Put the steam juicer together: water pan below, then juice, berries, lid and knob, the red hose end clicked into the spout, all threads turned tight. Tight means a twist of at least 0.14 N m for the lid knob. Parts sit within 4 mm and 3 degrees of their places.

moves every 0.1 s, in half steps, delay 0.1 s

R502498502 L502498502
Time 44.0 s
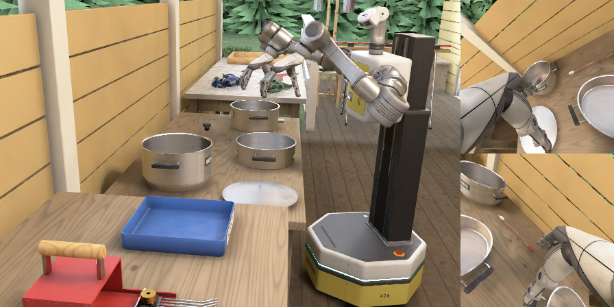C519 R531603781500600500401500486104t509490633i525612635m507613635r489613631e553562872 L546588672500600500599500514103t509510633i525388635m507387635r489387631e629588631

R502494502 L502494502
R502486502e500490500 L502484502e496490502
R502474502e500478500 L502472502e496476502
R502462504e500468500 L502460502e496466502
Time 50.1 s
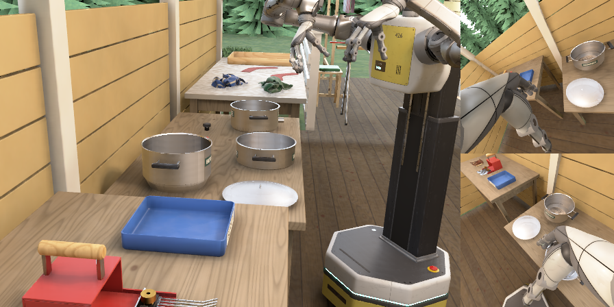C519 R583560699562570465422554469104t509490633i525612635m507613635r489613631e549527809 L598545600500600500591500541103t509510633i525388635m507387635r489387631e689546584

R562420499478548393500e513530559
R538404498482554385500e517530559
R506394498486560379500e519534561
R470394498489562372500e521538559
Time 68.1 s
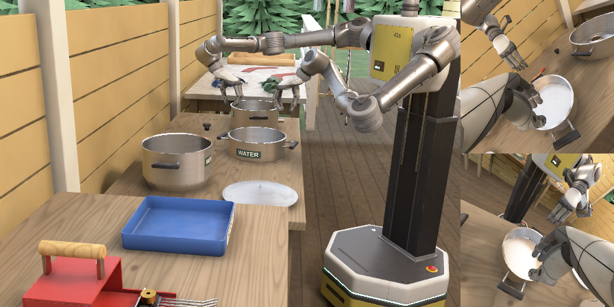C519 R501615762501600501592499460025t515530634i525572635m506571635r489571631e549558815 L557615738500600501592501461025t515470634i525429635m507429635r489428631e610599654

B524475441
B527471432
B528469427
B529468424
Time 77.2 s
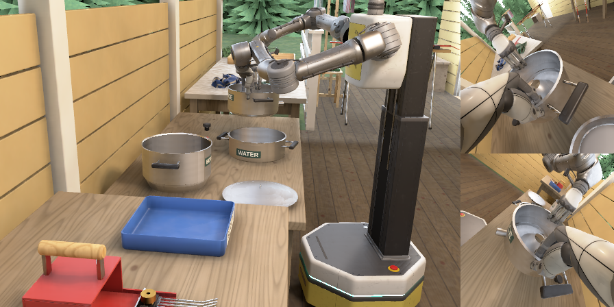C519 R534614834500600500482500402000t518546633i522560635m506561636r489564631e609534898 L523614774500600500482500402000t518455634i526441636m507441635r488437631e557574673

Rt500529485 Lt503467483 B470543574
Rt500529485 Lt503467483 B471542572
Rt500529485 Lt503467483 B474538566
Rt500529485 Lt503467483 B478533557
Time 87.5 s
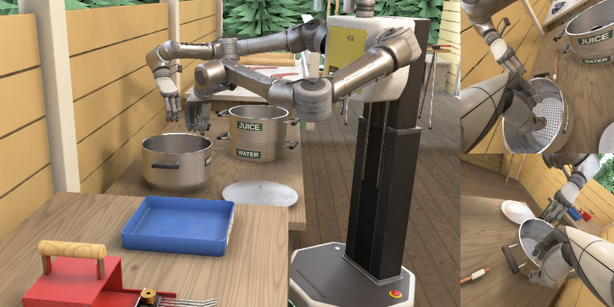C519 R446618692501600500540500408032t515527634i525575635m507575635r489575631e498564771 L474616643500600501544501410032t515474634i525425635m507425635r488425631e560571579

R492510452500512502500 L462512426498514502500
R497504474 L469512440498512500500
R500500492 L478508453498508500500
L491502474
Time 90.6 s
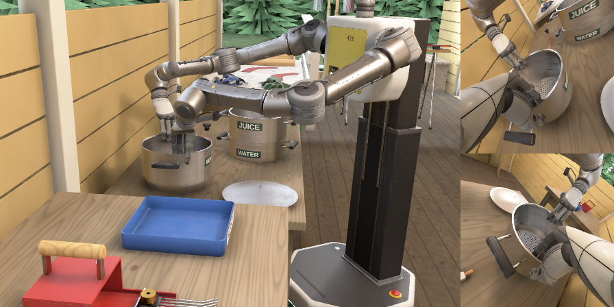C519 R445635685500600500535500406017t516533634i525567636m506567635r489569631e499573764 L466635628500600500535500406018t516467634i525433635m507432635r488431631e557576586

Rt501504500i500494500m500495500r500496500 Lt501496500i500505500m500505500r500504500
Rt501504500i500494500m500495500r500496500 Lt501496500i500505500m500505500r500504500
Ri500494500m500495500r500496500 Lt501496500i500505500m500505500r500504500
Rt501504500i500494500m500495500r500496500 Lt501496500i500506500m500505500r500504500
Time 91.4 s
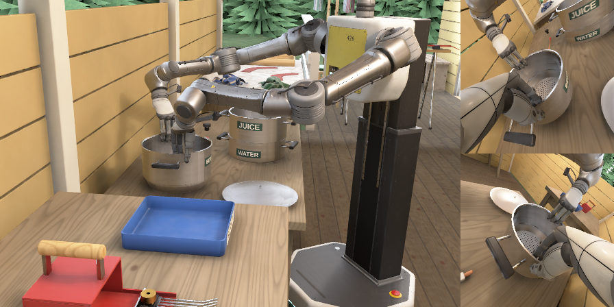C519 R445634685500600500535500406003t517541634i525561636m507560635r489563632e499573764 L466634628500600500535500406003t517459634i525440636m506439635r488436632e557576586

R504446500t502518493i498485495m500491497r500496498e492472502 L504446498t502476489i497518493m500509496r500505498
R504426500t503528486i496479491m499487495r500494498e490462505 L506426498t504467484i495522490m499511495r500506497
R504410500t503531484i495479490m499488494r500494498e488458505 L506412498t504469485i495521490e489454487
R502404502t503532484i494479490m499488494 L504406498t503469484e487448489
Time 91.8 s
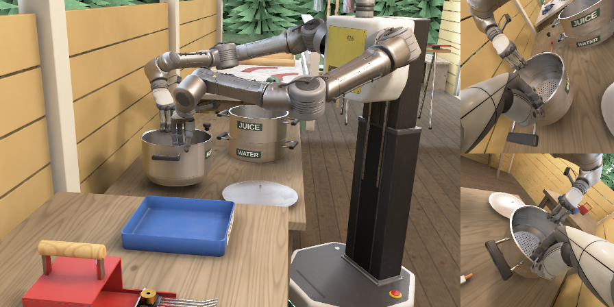C519 R445621685500600500535500406000t517542634i527558636m507558635r489561631e497566767 L466621628500600500535500406000t517457633i525442636m506441635r488438631e557570582

R502402500t504532484i493480491 L504402496t503469485
R502402500t504532484 L504402498t503470485
R504402500t504532484r500495498 L504402496500500500500t503470485
R504402502t504532484m499489495 L502402496t503470485
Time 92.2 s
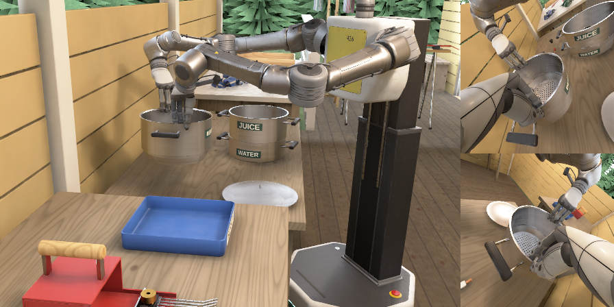C519 R445602685500600500535500406000t517542634i530557636m507557635r489561631e496557768 L466602628500600500535500406000t517457633i522442636m506441635r488438631e556560580

R504408502t504533483r500495498 L504406498t503470485
R502416502500500500500t504533484i491480490m498490495 L504418498t502470485
R502428500t504533484e491462484 L504430496t502470485
R504444500t504533484i492479490 L502444496t502470485
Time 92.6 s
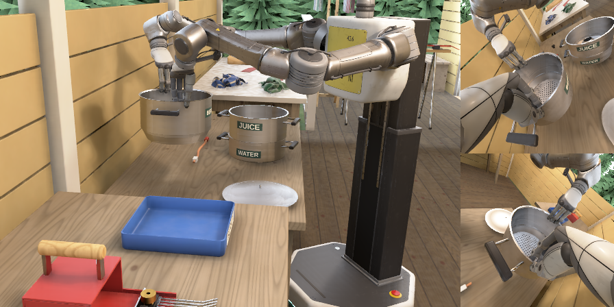C519 R445585685500600500535500406000t517542634i526557636m506557636r489561631e495549768 L466585629500600500534500406000t517457633i522442636m506441635r488438631e554551580

R504462500t504533483 L504462496t502470485r501504498
Rt504533483 L504480498t502470485
R502492502t504533484 Lt502470485
Rt504532484 Lt501470485r500504499
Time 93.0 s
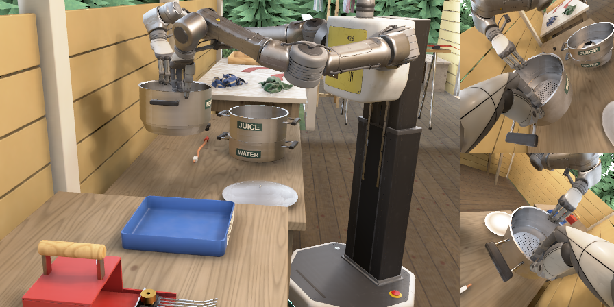C519 R445581685500600500535500406000t517542634i526557636m506557636r489561631e494546767 L466581628500600500535500406000t517457633i522442636m506441635r489438630e554549580

Rt504532484 Lt501470485
Rt504533484 Lt501470485 B500501498
Rt504533484 Lt501470485 B499503493
Rt504533484 Lt501470485 B498506485
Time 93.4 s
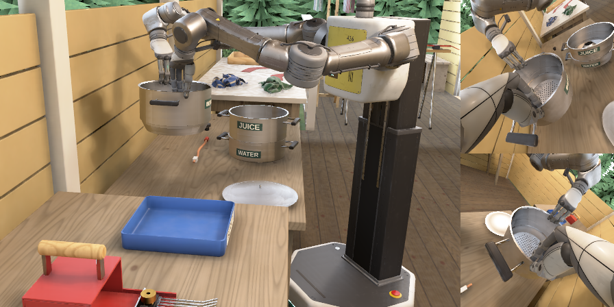C519 R445581686500600500534500406000t517542634i526557636m506557636r489561631e495546768 L466581629500600500534500406000t517457633i522442636m506441635r489438631e553549580

Rt504532484 Lt501470485m500511494 B497510477
Rt504532484 L506494498t500470485 B496513469
Rt504532484 Lt500470485 B496517461
Rt504532484 Lt500470486 B495520454
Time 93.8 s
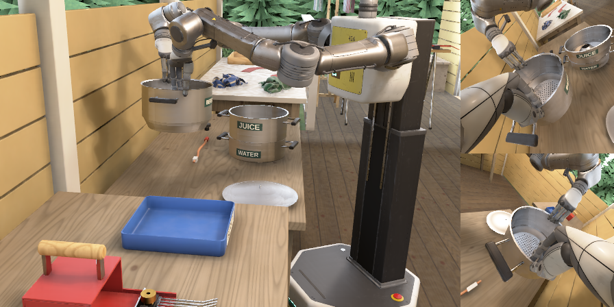C519 R448581698500600500526500403000t517542634i526557636m506557636r489561631e505546775 L464581640500600500525500403000t517457633i522442636m507441635r489438631e547549583

Rt504532484 Lt500470486 B494523447
Rt504532484 Lt500470486i499520491 B494525441
Rt503532484 Lt500470486 B494527435
R504496500t503532484r500494498 Lt500471485 B493530430
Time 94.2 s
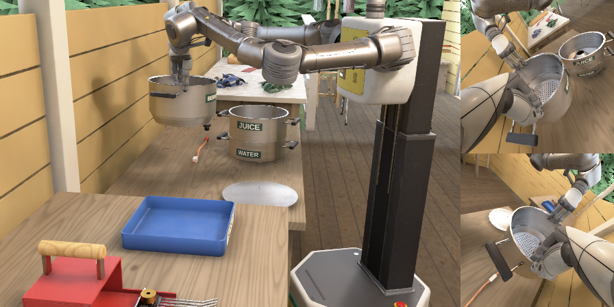C519 R457581721500600500509500400000t517542634i526557636m506557636r489561631e527546787 L463581660500600500509500400000t517457633i522442636m507441635r489438631e535549590

Rt503532484 Lt499471485i499521490 B492532426
Rt503533484 Lt499471485 B492533422
Rt503533484 Lt499471486i498520491 B492534418
Rt503533484 Lt499471486i497518492r499505498 B492536416
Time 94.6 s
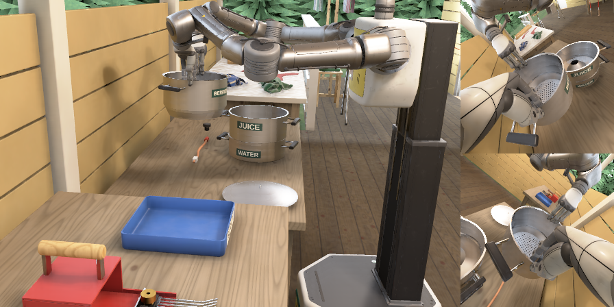C519 R476581747500600500486500401000t517542634i526557636m506557636r488561631e558546796 L468581687500600500486500401000t517457633i525443636m507441635r489438631e522549603

Rt503532484 Lt499471486i496516493 B492537415
Rt503532484 Lt499471485i496517492 B492537415
Rt503533484 Lt499471485i499520490 B492536414
Rt503533484 Lt499471486i499520491 B492536415
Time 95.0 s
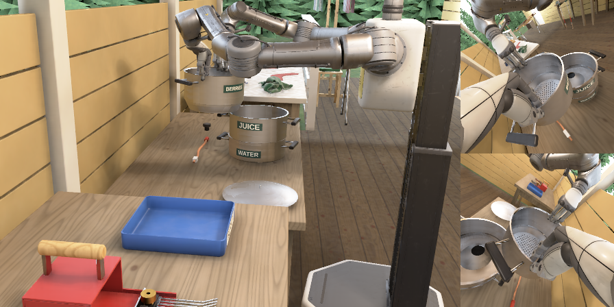C519 R502581771500600500462500407000t517542634i526557636m506557636r488561631e594546798 L479581715500600500462500408000t517457633i521442636m507441635r488438631e511549620

Rt503532484 Lt499471486i499520491 B492536417
Rt503532484 Lt498471486r501504499 B493534420
Rt503532484m500490495 Lt498471486i498519491 B493533423
Rt503532484r500493497 Lt498470486i496514494 B493531427
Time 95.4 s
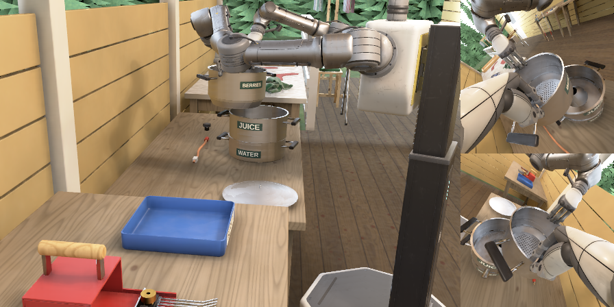C519 R532581787500600500441500419000t517542634i526557636m506557636r488561631e628546791 L496580738500600500441500419000t517457633i528443636m507441635r489438631e505548638

Rt503532484 Lt498470486i495512495r500505498 B493529431
Rt503532484 Lt498470486 B494527436
Rt502532484 Lt498470486i495515494 B494524443
Rt502532484i495480490 Lt498471485i495516493 B494521450
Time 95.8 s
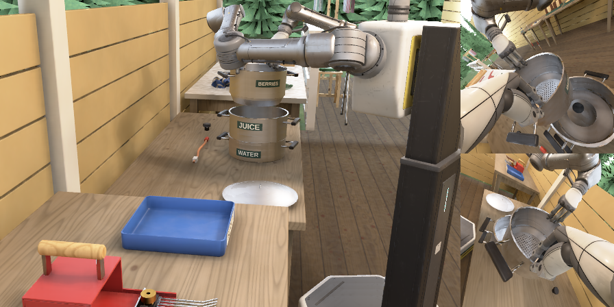C519 R558581794500600500427500432000t517542634i526557636m507557636r488561631e653546780 L514581753500600500427500432000t517457633i527442636m507441635r489438631e503549653

Rt502532484 Lt498471486 B495519456
Rt502532484 Lt498471486i496517493 B496516463
Rt502532483m499491495 Lt498471486 B497512471
Rt502532483 Lt498471486i495516493 B497509479
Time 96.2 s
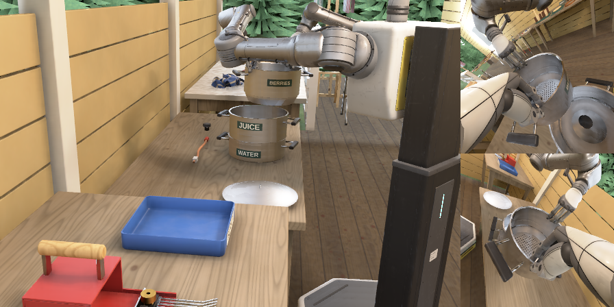C519 R574581796500600500420500440000t517542634i526557636m506557636r488561631e666546772 L525581760500600500420500441000t517457633i528442636m507441635r489438631e503548662

Rt502532484r501493497 Lt498471486i494515494 B498505487
Rt502532484 Lt498471486
Rt502533484 Lt498471486i495517493
Rt502533484r500494497 Lt498471486i496517492
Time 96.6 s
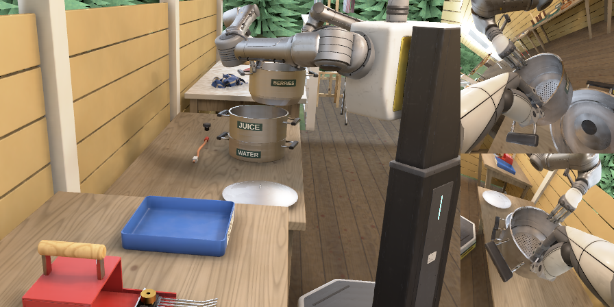C519 R577581797500600500419500442000t517542634i526557636m506557635r489560631e669546770 L528581762500600500418500442000t517457633i526442636m507441635r489438631e504548664

Rt502532484 Lt498471486
Rt502532484 Lt498471486
Rt502532484 Lt499471486i494515494
Rt502532484 Lt499471486
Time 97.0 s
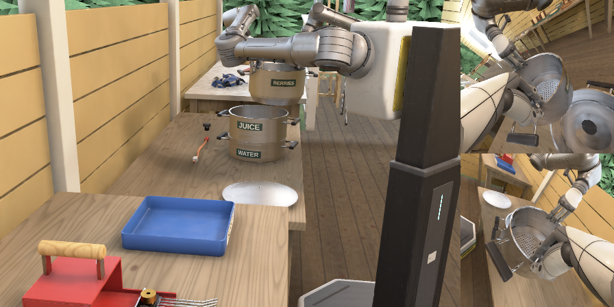C519 R577581797500600500419500442000t517542634i526557636m506557635r489560631e669546770 L528581762500600500418500442000t517457633i528442636m507441635r489438631e503549664

Rt502532484m500491496r500495498 Lt499471486i494516493
Rt502532484 Lt499471486i496518492
Rt502532484 Lt499471486
R500496496500500500500t502532484 L500498496500500500500t499471486i495516493
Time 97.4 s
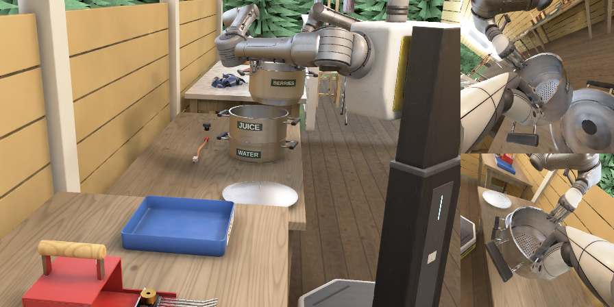C519 R577581797500600500419500442000t517542634i526557636m507557636r489561631e669546770 L528581762500600500418500442000t517457634i531442636m507441635r489439631e503549664

R502480496t502532484r500494497 L500482494t499470486i492512495
R502454496t502532484 L500454494t499470485i493514494m499510495
R499428490502502500500t502532484 L496426492500502500500t499471486i495517492
R497412478502506500500t501532484r500495498 L491412486500504500500t499471486
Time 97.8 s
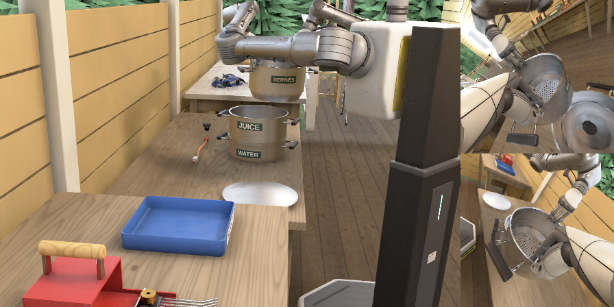C519 R577573796500600500418500442000t517542634i526557636m507557636r489560631e669543770 L528573762500600500418500443000t517457633i527442636m506441635r489438631e504544665

R490424452500514500500t501532484 L475426473500512500500t499471486
R480456423500522500500t501532484 L458456460500522500500t499471486
R473482403500528500500t501533484e528490499 L445484453500526500500t499471486
R471496397500530500500t501533484 L441496453500528500500t499471486
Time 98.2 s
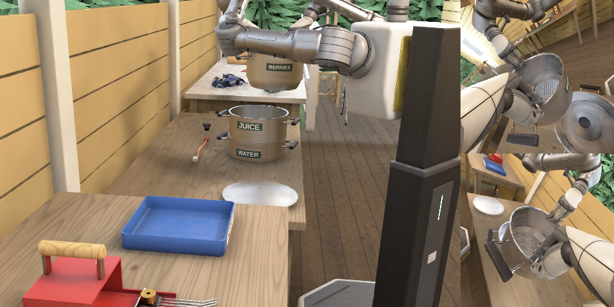C519 R574563783500600500411500454000t517542634i526557636m507557636r489561631e673538770 L520563755500600500411500455000t517457633i526442636m506441635r489439631e502539663

R471500395500530500500t501532484 L445500453500528500500t499471486
R471504395498528500500t501532484 L447500453500528500500t499471486
R469502395498528502500t501532484 L450500455500528502500t499471486
R467502396500530502500t501532484 L452502456498528502500t499471486
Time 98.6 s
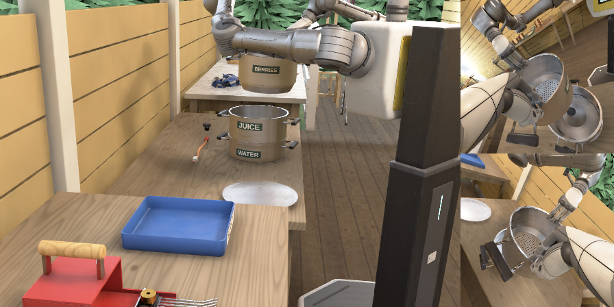C519 R567564762500600500404500474000t517542634i526557636m507557636r489561631e675538769 L509564746500600501403501475000t517457633i526442636m506441635r489438631e500538661

R469514405500526500500t501532484 L458516460498526502500t499471486
R474536419500522500500t501532485 L464534466500522500500t499471486
R481554445498514500500t501532485 L477552475500514500500t499471486e496520498
R493562474t501532484 L489562489t499471486
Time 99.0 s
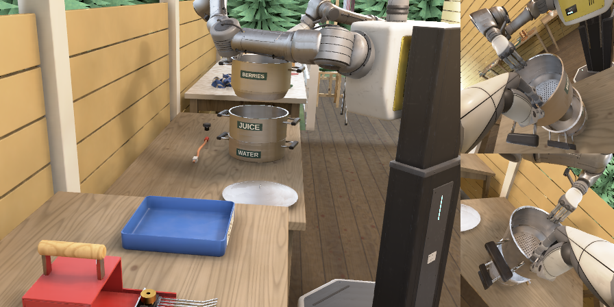C519 R562571746500600500401500489000t517542634i526557636m507557636r489561631e670541770 L502571739501600501400501491000t517457633i526442636m506441635r489439631e499541659

R502558492500502500500t501532484 L500556496498500502500t499471486
R504546498t501532484 L504544498t499471486
R504528496t501532484 L504526496t499471486
R502510496t501532484 L502510496t499471486
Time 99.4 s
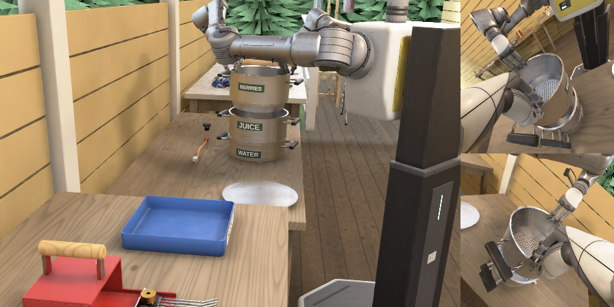C519 R561581745500600500401500490000t517542634i526557636m507557636r489561631e671547770 L501581739500600500400500491000t517457633i526442636m506441635r489439631e499546658

Rt501532485 Lt499471486
Rt501532485 Lt499471486
Rt501532484 Lt499471486
R502504500498500500500t501532484 L500504500t499471486
R500512502496500498500t501532484 L498516502498500498500t499471486
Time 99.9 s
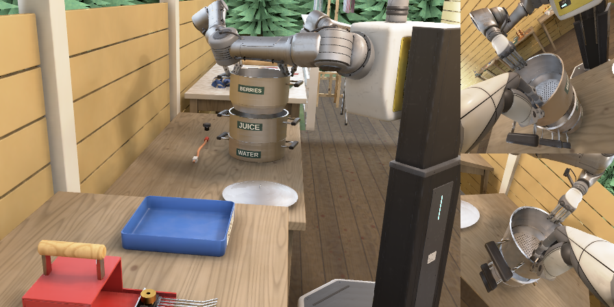C519 R561581745500600500401500490000t517542634i526557636m507557636r489561631e671548770 L501582739500600500400500491000t517457633i526442636m506441635r489438631e499546659

R498520502t501532484 L498526502496500496500t499471486i495517492
R498524502t501532484 L498526500t499471486
R500524498500502498500t501532485e500510500 L500524498t499471486i496518492
R502524496t501532485 L502524496t499471486i497519492
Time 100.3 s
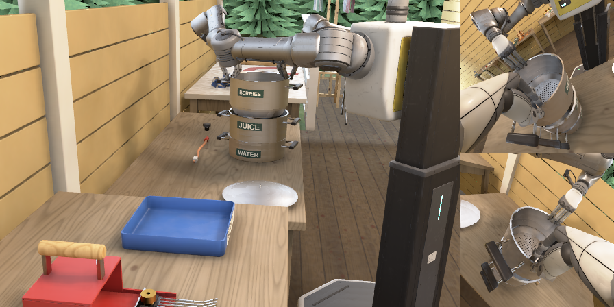C519 R561586746501600498401501490000t517542634i526557636m507557636r489561631e670551769 L501587740502600498400502491000t517457633i524442636m506441635r489438631e501549661

R502524496t501532484 L502524494t499471486i496517492
R502526498t501532484 L502526496t499471486i494515494
R502524498t501532484i495481491 L500524496t499471486i495516493r500505498
R502522498t501532484 L500520496t499471486i497518492
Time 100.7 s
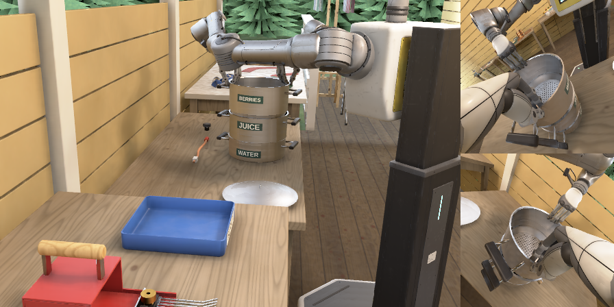C519 R561592746502600498400502490000t517542634i526557636m507557636r489561631e671554769 L501593740502600498400502491000t517457633i525442636m506441635r489439631e501552660

R502514498t501532484 L502512496t499471486i495517492
Rt501533484i492481491 Lt499471486
Rt501533484 L500504496t499471486i496518492
Rt501533484 Lt499471486i499520490
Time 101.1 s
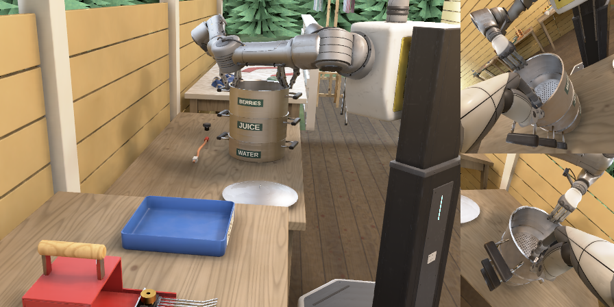C519 R561594746501600498400501491000t517541634i529556636m507557636r489560631e671555769 L501595740502600499400502491000t517457633i521443635m506441635r489439631e501553661

Rt501533484 Lt498471486i500522489
Rt501533484i492480490 Lt498471486
R502504496t501533484 Lt498471486i498518492
Rt500525489i494485493m499494497r500496498 L500504496t498477490i497512495m500507496r500503499
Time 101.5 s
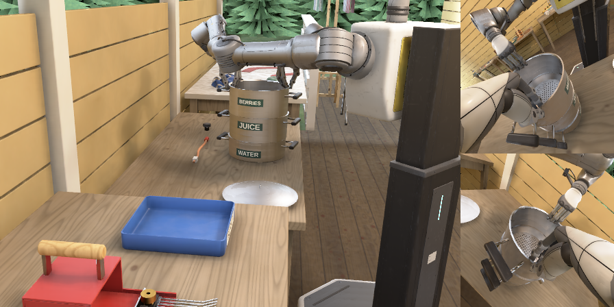C519 R561594746501600498400501491000t517541634i527557636m507557636r489560631e671555769 L501595740502600499400502491000t517458634i525444635m506442635r489439631e501553661

R502502496500500500500t500509497i499495498m500498499r500499499 L500500496t499492497i500504498m500502499r500501500
R502498498t500499500i502500500m501500500r500501500 L502498494500500500500t500501500i501500500m499500500r500499500
R502496498i503500500m500501500 L502496494i501500500m499500500
R502496496t500499500i502500500r500501500 Li500499500m500499500r500499500
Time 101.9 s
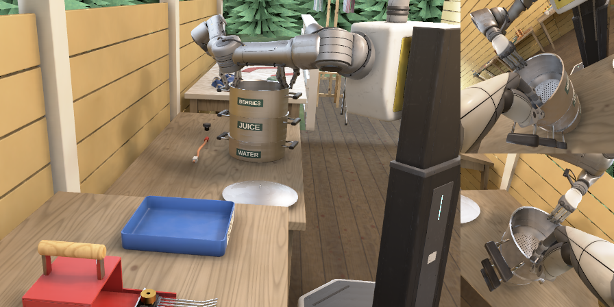C519 R561594746501600498400501490002t517540634i527558636m507558636r489562631e671555769 L501595740502600499400502491002t517459634i525442636m506441635r489438631e501553660

R502494496i501501500m500501500r500501500 L502494496t500501500r500499500
R502490496t500498499i500502499m500503499r500503500 L502490496t500502499i500498499m500497499r500497500
R500476498t499494500i499508499m500508499r500506500 L502476496t499507500i500492499m500493500r500493500
R500460498t499491500i498512498m500510499r500510500 L502462496t498509500i500487499m500490500r500490500
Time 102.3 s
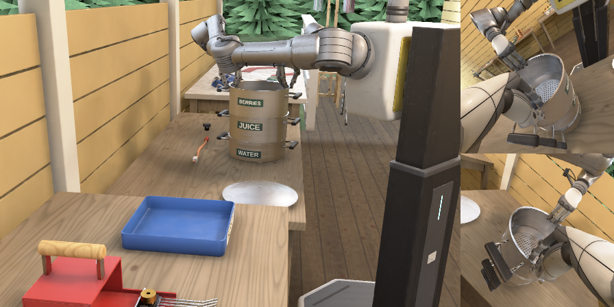C519 R561593746501600498400501490006t517538634i528560635m507561635r489564631e671553769 L501594740502600498400502491006t517461633i525439635m506438634r489435631e501552660

R500448498t498490501i499512500m500511501r500511501 L502446496t498511501i500487500m500489501r500489500e505460514
R502442496t499492500i498509500m500509500r500509501 L502440498
R502442496t499496500i498504501m500505500 L502442496r500497500
R500450498t500499500r500501500 L502452496r500501500
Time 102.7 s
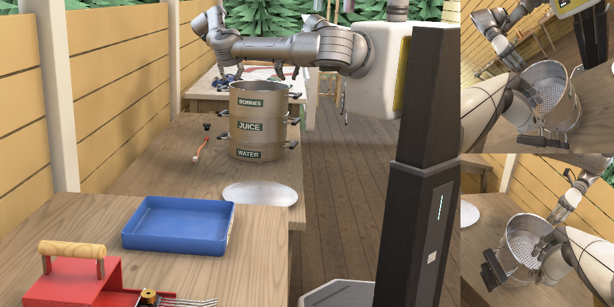C519 R561582746501600498400501490031t515527634i526574635m507574635r489576632e670546770 L501583740502600499400502491030t515472634i525425635m506426635r489423631e500545661

R500472498r500499500 L502470496
R500488498r500498500
hold
hold
